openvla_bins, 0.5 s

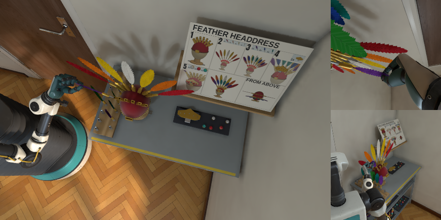R -348 -104 859, 91 10 -39, 12 -99 1, 0, tips 15 37 124, 17 50 125, 6 45 63, -10 43 56, -22 42 51. Base. Camera 1171, 1 -28 -96

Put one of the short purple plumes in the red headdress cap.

131 129 132 128 128 128 1 128 128 128 128 128 128 128 128 128 128 128 128 128 128 128 128 128 128
